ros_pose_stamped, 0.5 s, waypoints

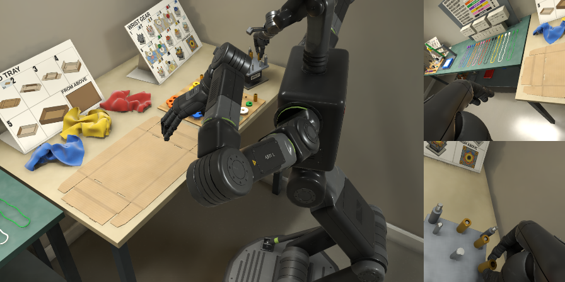R 264 -683 120, -2 -3 -100, 58 -82 1, 4, tips 15 32 124, 16 57 126, 6 45 63, -10 42 56, -22 42 51. L 276 239 387, 0 1 -100, -94 -34 0, 96, tips 15 12 123, 21 -106 124, 4 -106 125, -13 -107 122, -28 -104 102. Base. Camera -34 1056 1069, 23 -74 -64, -96 -27 -3
right_pose: {position: {x: 0.2639, y: -0.6835, z: 0.1205}, orientation: {x: 0.953, y: 0.303, z: -0.012, w: 0.010}}
right_gripper: {position: 0.0038}
right_thumb: {thumb_x: 0.0153, thumb_y: 0.0322, thumb_z: 0.1244}
right_index: {index_x: 0.0165, index_y: 0.0571, index_z: 0.1259}
right_middle: {middle_x: 0.0065, middle_y: 0.0450, middle_z: 0.0630}
right_ring: {ring_x: -0.0103, ring_y: 0.0423, ring_z: 0.0560}
right_little: {little_x: -0.0218, little_y: 0.0416, little_z: 0.0509}
left_pose: {position: {x: 0.2763, y: 0.2388, z: 0.3870}, orientation: {x: -0.819, y: 0.574, z: 0.001, w: 0.002}}
left_gripper: {position: 0.0960}
left_thumb: {thumb_x: 0.0150, thumb_y: 0.0120, thumb_z: 0.1231}
left_index: {index_x: 0.0211, index_y: -0.1056, index_z: 0.1242}
left_middle: {middle_x: 0.0040, middle_y: -0.1062, middle_z: 0.1253}
left_ring: {ring_x: -0.0125, ring_y: -0.1069, ring_z: 0.1215}
left_little: {little_x: -0.0281, little_y: -0.1044, little_z: 0.1022}
base: {forward: 0.0000, left: 0.0000, turn_left: 0.000}

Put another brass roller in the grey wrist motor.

right_pose: {position: {x: 0.2638, y: -0.6836, z: 0.1099}, orientation: {x: 0.953, y: 0.303, z: -0.012, w: 0.010}}
right_gripper: {position: 0.0000}
right_thumb: {thumb_x: 0.0183, thumb_y: 0.0482, thumb_z: 0.1194}
right_index: {index_x: 0.0185, index_y: 0.0421, index_z: 0.1209}
right_middle: {middle_x: 0.0065, middle_y: 0.0450, middle_z: 0.0631}
right_ring: {ring_x: -0.0103, ring_y: 0.0433, ring_z: 0.0560}
right_little: {little_x: -0.0213, little_y: 0.0412, little_z: 0.0517}
left_pose: {position: {x: 0.2764, y: 0.2388, z: 0.3870}, orientation: {x: -0.819, y: 0.574, z: 0.002, w: 0.002}}
